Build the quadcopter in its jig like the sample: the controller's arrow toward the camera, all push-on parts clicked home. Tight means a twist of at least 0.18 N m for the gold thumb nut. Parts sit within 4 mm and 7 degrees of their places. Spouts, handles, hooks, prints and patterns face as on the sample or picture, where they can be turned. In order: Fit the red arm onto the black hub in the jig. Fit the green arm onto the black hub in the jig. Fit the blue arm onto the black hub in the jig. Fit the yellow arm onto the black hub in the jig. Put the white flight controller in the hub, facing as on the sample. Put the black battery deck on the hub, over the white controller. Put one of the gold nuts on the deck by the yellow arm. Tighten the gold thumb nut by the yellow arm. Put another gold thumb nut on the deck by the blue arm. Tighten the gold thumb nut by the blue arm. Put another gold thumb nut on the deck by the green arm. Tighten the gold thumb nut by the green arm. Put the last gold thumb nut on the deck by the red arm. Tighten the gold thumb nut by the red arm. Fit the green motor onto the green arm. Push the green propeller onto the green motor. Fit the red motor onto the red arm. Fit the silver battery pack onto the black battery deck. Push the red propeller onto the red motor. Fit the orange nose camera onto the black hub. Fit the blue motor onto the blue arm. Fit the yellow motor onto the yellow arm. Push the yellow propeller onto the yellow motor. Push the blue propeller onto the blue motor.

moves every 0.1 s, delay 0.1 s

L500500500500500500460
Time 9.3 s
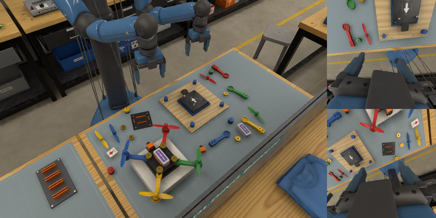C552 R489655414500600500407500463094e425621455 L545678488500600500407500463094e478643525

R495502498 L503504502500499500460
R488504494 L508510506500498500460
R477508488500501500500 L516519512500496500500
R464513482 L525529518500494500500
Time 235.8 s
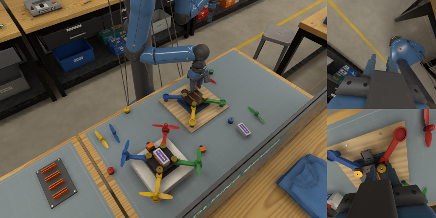C552 R545712455500600500584500554033e467664470 L583705616500600500480500402033e529667562

hold
hold
R500500500500502501500
R500500500500519500500
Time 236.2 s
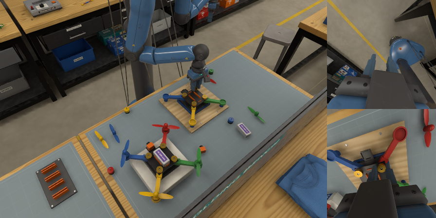C552 R545712455500600500585500552024e467664470 L583705616500600500480500402033e529667562

R500500500499540500492
R500500500500550500500
R500500500500552500500
R500500500500552500500
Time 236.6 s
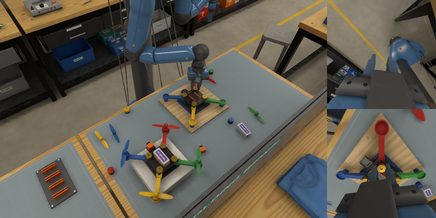C552 R545712455500600500599500486024e467664470 L583705616500600500480500402033e529667562

R500500500500552500500
R500500500500553500500
R500500500500553500500
R500500500500552500500
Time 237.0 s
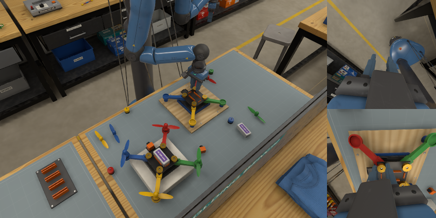C552 R545712455500600500558500419024e467664470 L583705617500600500480500402033e529667562

R500500500500552500500
R500500500500553500500
R500500500500553500500
R500500500500552500500
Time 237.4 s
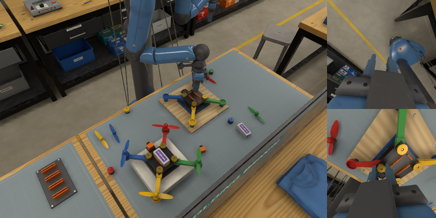C552 R545712455499600500482500402024e468664470 L583705617500600500480500402033e529667562

R500500500500552500500
R500500500500553500500
R500500500500552500500
R500500500500552500500
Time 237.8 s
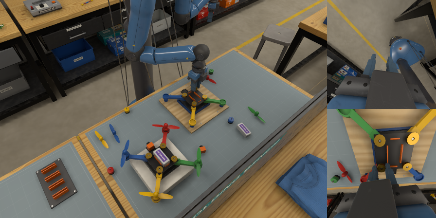C552 R545712455499600500417500444024e468664470 L583705617500600500480500402033e529667562

R500500500500553500500
R500500500500553500500
R500500499500552500500
R500500499500552500500
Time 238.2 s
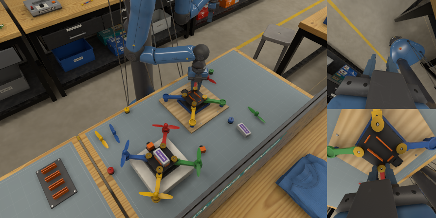C552 R545712455500600501402500522024e467664470 L583705617500600500480500402033e529667562

R500500500499553500500
R500500500499553500500
R500500500500552500500
R500500500500552500500
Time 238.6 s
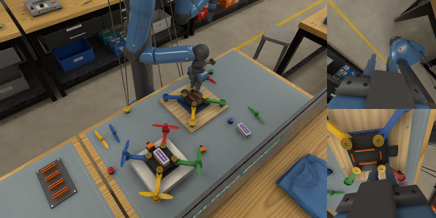C552 R545712455500600500440500580024e467664470 L583705616500600500480500402033e529667562

R500500500500551500500
R500500500500535500500
hold
R500500500500502500500
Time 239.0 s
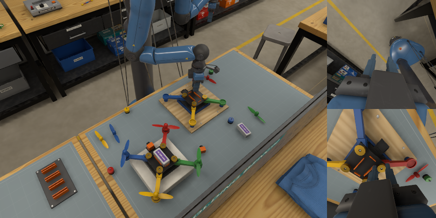C552 R545712455500600500496500600024e467664470 L583705616500600500480500402033e529667562

hold
R500500500500500500510
R500500500500500500509
hold
hold
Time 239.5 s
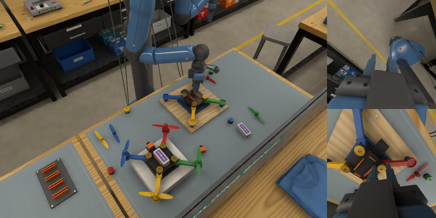C552 R545712455500600500497500600034e467664470 L583705617500600500480500402033e529667562

R500500500500499500500
R500500500500482500500
R500500500500461500500
R500499500500450500500
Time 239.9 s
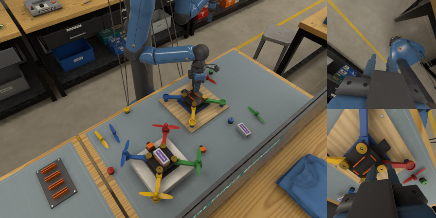C552 R545712455500600500468500595033e467664470 L583705616500600500480500402033e529667562

R500499500500448500500
R500500500500448500500
R500500500500447500500
R500500500500447500500
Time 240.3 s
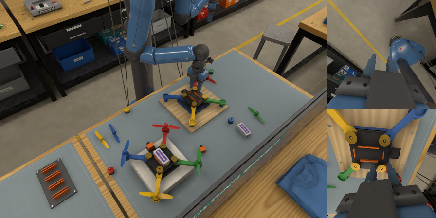C552 R545712455500600500409500542033e467664470 L583705616500600500480500402033e529667562

R500500500500448500500
R499500500500448500500
R499499500500448500500
R500499500500448500500
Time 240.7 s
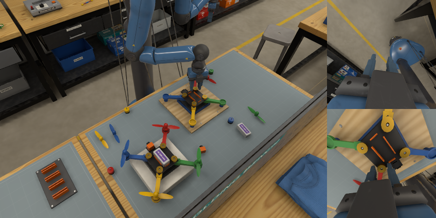C552 R545712455500600500407500464033e467664470 L583705616500600500480500402033e529667562

R500500500500447501500
R500500500500447501500
R500500500500448500500
R500500500500448500500
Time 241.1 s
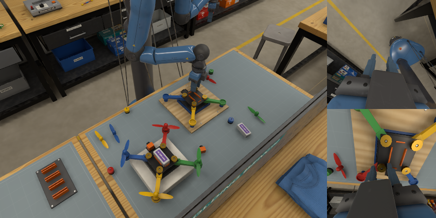C552 R545712455500600500461500408033e467664470 L583705616500600500480500402033e529667562

R500500500500447500500
R500500500500448500500
R500500500500448500500
R500499500500447500500
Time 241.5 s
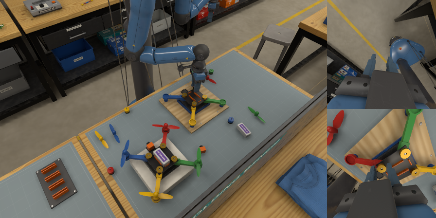C552 R545712455500600500540500408033e467664470 L583705616500600500480500402033e529667562

R500499500500447500500
R500500500500448500500
R500500500500448500500
R500500500500448500500
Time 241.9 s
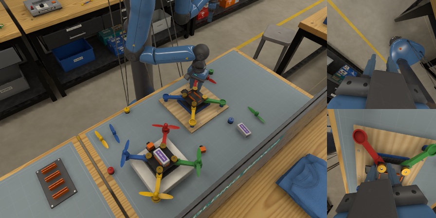C552 R545712455500600500594500465033e467664470 L583705616500600500480500402033e529667562

R500500499500448500500
R500500500500447500500
R500500500500449500500
R500500500500466500500
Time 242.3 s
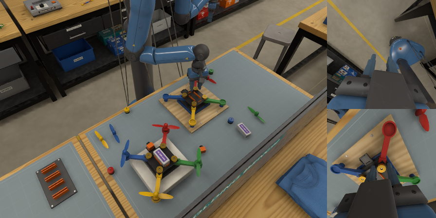C552 R545712455500600500590500543033e467664470 L583705616500600500480500402033e529667562

R500500500500487500500
hold
hold
R500499500500500500484
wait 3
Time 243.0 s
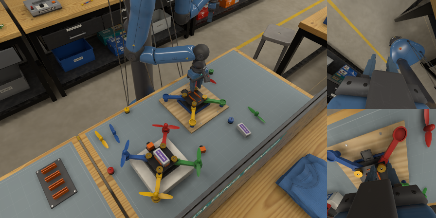C552 R545712455500600500585500553033e467664470 L583705616500600500480500402033e529667562

hold
R500500500
R500500500500508499500
R500500500500529499493
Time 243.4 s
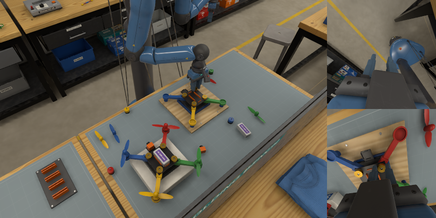C552 R545712455500600500586500552023e467664470 L583705616500600500480500402033e529667562

R500500500500546500504
R500500500500552500500
R500500500500552500500
R500500500500552500500
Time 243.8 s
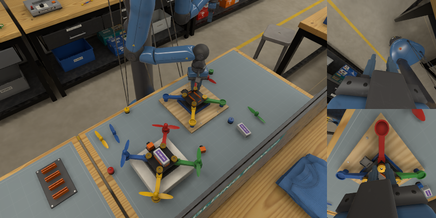C552 R545712455500600499599500486023e467664470 L583705616500600500480500402033e529667562

R500500500500552500500
R500500500500553500500
R500500500500553500500
R500500500500552500500
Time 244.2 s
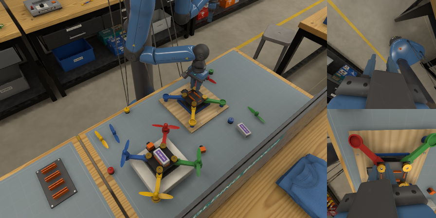C552 R545712455500600499558500419023e467664470 L583705616500600500480500402033e529667562

R500500500500552500500
R500500500500553500500
R500500500500553500500
R500500500500552500500
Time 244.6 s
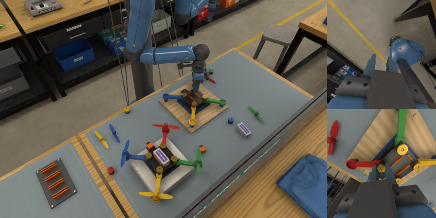C552 R545712455499600500482500402023e468664470 L583705617500600500480500402033e529667562

R500500500500552500500
R500500500500553500500
R500500500500553500500
R500500500500552500500
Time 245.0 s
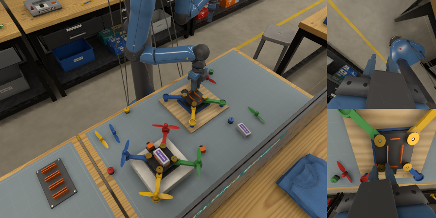C552 R545712455499600500417500445023e468664470 L583705617500600500480500402033e529667562

R500500500500552500500
R500500500500553500500
R500500500500553500500
R500500500500552500500
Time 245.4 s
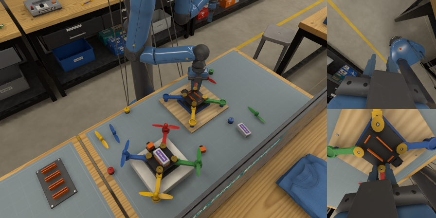C552 R545712455500600501402500522023e467664470 L583705616500600500480500402033e529667562

R500500500500552500500
R500500500500552500500
R500500500500553500500
R500500500500553500500
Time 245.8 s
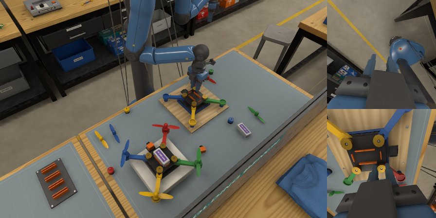C552 R545712455500600501448500585023e467664470 L583705616500600500480500402033e529667562

R500500500500544500500
R500500500500523500500
R500500500500507500500
hold
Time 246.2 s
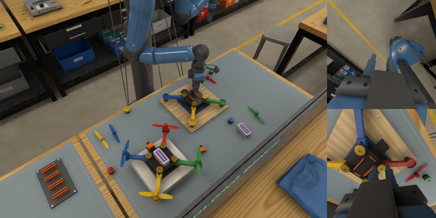C552 R545712455500600500496500600023e467664470 L583705616500600500480500402033e529667562

hold
R500500500500500500510
hold
hold
hold
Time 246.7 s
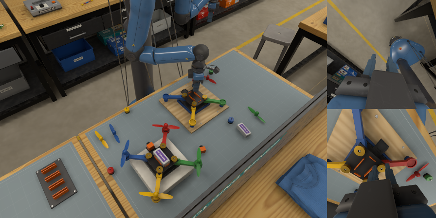C552 R545712455500600500497500600033e467664470 L583705616500600500480500402033e529667562

hold
hold
R500499500500491500500
R500499500500471500500
R500500500500454500500
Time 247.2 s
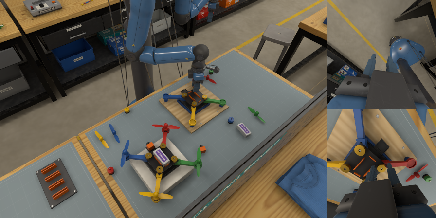C552 R545712455500600500485500599033e467664470 L583705616500600500480500402033e529667562

R500500500500448500500
R500500500500448500500
R500500500500448500500
R500500500500448500500
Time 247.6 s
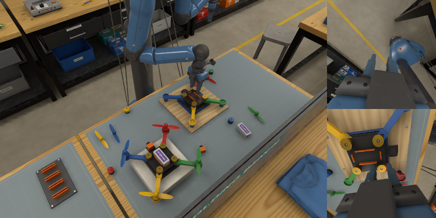C552 R545712455500600500420500560033e467664470 L583705616500600500480500402033e529667562

R500499500500447500500
R500499500500447500500
R500500500500448500500
R500500500500448500500
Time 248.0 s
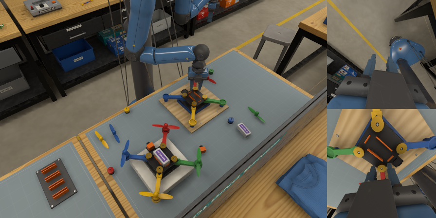C552 R545712455500600500401500483033e467664470 L583705616500600500480500402033e529667562

R500500500500448500500
R500500500500448500500
R500500500500447500500
R499500500500447500500
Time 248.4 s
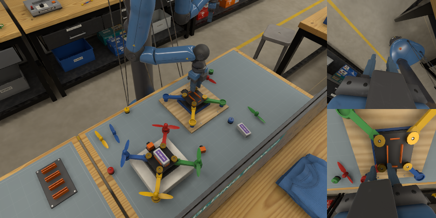C552 R545712455500600500444500417033e467664470 L583705616500600500480500402033e529667562

R499499500500448500500
R500499500500448500500
R500500500500447500500
R500500499500448500500
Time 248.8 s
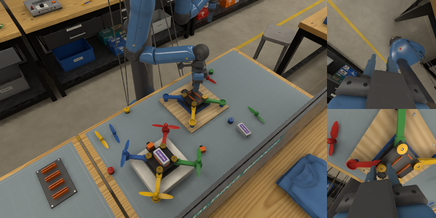C552 R545712455500600500521500402033e467664470 L583705616500600500480500402033e529667562

R500500499500448500500
R500500500500448500500
R500500500500448500500
R500500500500447500500
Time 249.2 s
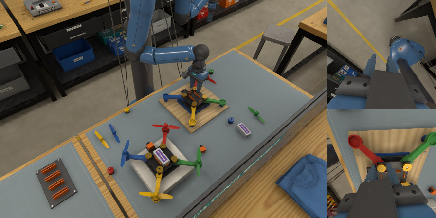C552 R545712455500600500585500447033e467664470 L583705616500600500480500402033e529667562

R500500500500447500500
R500500500500448500500
R500499500500448499500
R500499500500456499500
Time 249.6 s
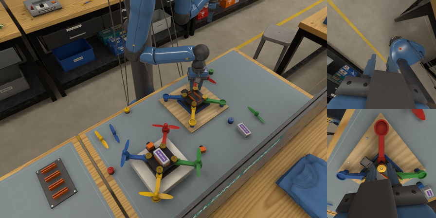C552 R545712455500600500597500524033e467664470 L583705616500600500480500402033e529667562

R500500500500476500500
hold
hold
R500500500500501500484
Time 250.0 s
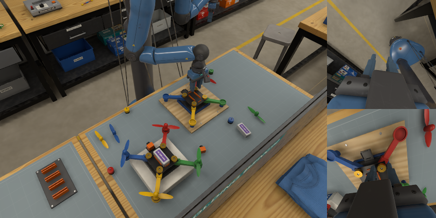C552 R545712455500600500585500553033e467664470 L583705616500600500480500402033e529667562

hold
hold
hold
hold
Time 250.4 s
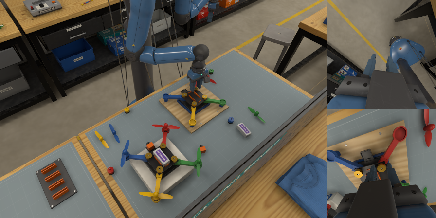C552 R545712455500600500585500553031e467664470 L583705616500600500480500402033e529667562

hold
R500499500500501500500
R500500500500517500491
R500500500500538500500
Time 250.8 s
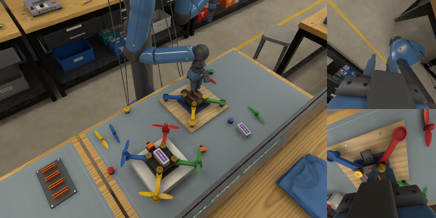C552 R545712455500600500585500552024e467664470 L583705616500600500480500402033e529667562

R500500500500548500500
R500500501500550500500
R500500501500551500500
R500500500500551500500
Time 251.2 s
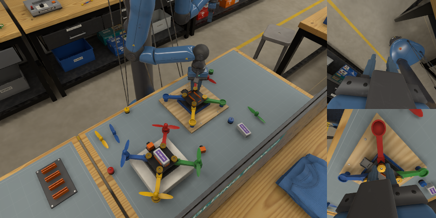C552 R545712455500600500598500479024e467664470 L583705616500600500480500402033e529667562

R500500500500551500500
R500500500500550500500
R500500500500550500500
R500500500500551500500
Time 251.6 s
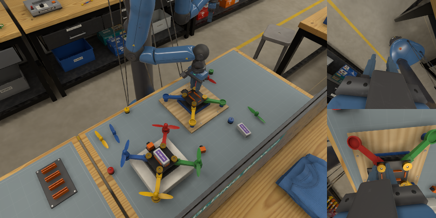C552 R545712455500600500555500416024e467664470 L583705617500600500480500402033e529667562

R500500500500551500500
R500500500500550500500
R500500500500550500500
R501500500500551500500
